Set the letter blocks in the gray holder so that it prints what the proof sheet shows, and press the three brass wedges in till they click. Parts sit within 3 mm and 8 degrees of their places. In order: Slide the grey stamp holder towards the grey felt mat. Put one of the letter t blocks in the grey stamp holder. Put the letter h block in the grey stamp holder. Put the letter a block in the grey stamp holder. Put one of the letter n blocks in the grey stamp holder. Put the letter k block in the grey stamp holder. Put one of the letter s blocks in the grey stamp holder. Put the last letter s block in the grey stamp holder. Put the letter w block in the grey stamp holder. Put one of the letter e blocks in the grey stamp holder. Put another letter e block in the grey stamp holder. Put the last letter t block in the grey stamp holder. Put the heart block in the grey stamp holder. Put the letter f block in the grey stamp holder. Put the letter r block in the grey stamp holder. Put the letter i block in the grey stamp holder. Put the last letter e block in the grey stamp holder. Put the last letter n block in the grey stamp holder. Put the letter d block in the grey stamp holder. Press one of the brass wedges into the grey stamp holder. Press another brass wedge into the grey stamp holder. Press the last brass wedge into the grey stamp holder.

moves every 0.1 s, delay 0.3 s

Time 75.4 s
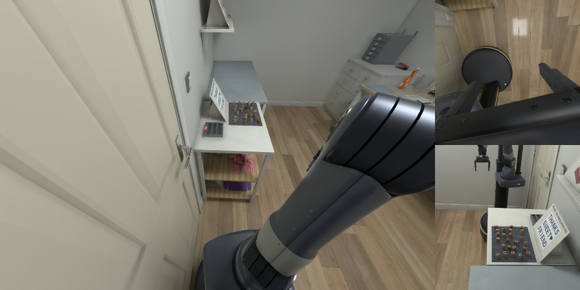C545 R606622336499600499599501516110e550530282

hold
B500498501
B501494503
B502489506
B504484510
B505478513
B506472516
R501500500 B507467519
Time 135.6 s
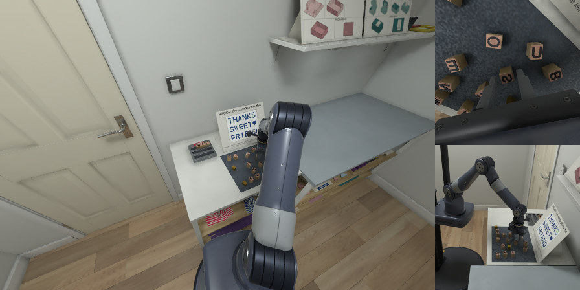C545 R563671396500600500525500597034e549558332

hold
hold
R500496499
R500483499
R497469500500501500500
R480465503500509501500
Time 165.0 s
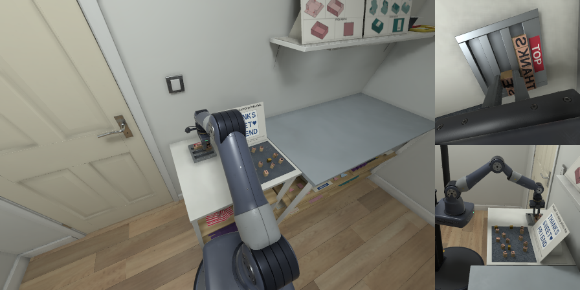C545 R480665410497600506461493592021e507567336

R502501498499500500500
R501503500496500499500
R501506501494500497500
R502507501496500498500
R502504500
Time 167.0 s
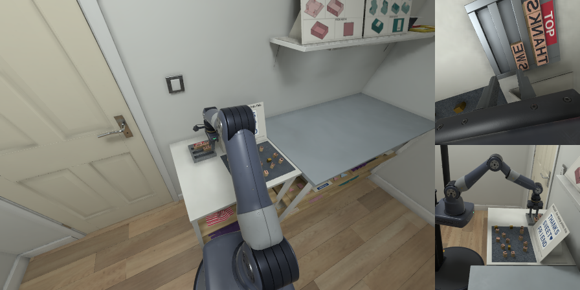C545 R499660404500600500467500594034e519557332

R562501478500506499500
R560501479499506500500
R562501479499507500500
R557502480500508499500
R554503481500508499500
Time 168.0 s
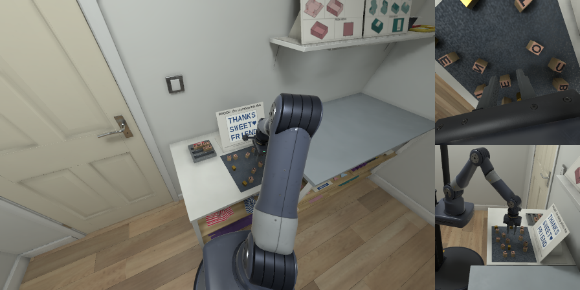C545 R560663383500600500490500600034e547548322

R500499499
hold
R500503499
R499510499500499500500
R499514499500498500500
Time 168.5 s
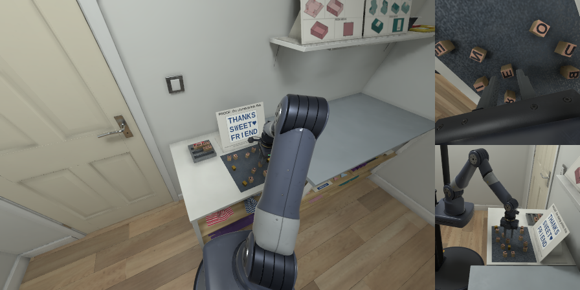C545 R564664382500600500493500600034e548548322

R500514499
R500512499
R500507500
R500503500500500500466
hold
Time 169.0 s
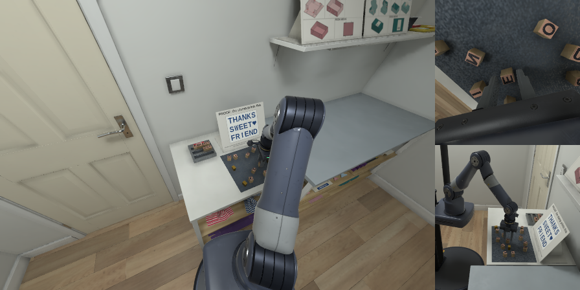C545 R563671382500600500491500600034e549551325

hold
hold
hold
hold
R500491499
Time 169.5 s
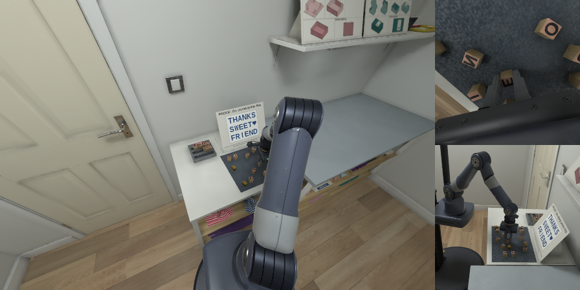C545 R563672382500600500491500600021e549551326

R500477499
R491467502500499500500
R475465506500496500500
R460474511501494500500
R447486515501492500500
R443497516501492501500
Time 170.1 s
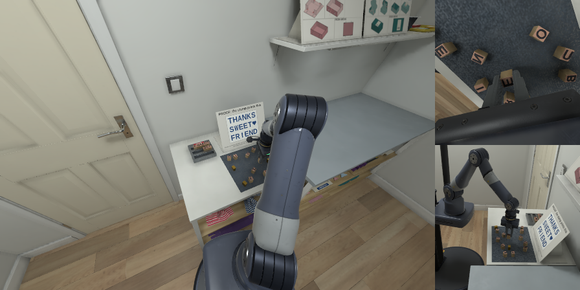C545 R559660383500600500489500599021e545546320

R440500518502493501500
R441500517502494501500
R442500517502495501500
R441500517502495502500
R442500517502495502500
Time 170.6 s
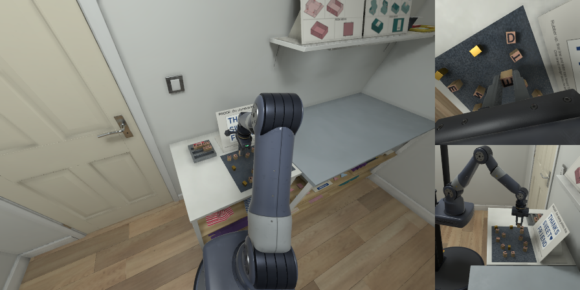C545 R528656393500600502475498597021e531547323

R442500516502496501500
R442500516501496501500
R444501516501496501500
R451504514501496501500
R459506511502496500500
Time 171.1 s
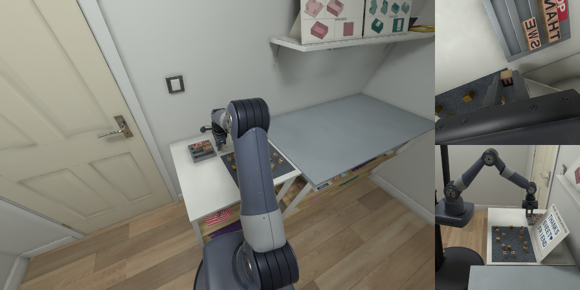C545 R496657402498600505467495594021e516555329

R470507508501497500500
R482505505
R493502502
hold
hold
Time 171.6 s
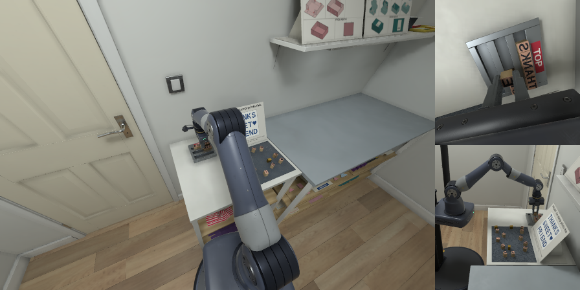C545 R476660408498600506462494592021e506565334

hold
hold
hold
R502498499
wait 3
R501506499
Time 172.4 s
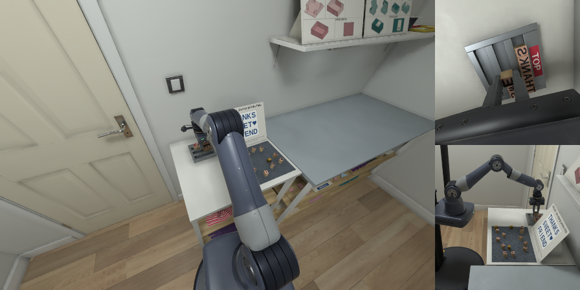C545 R476660408498600506462494592021e506565334

R502512500501499501500
R502513500
R501509499500500500500
R500507499
R501504499
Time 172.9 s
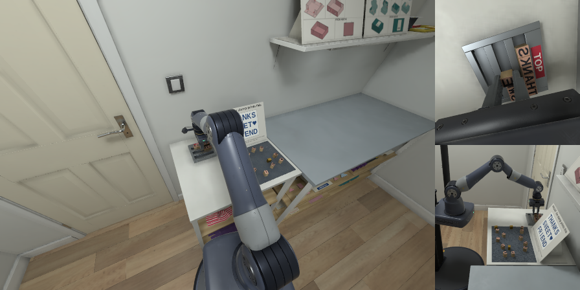C545 R476664408497600507461493592021e506566335

R501501498
R502500498
R502503499497500499500
R502507501493500497500
R502509501
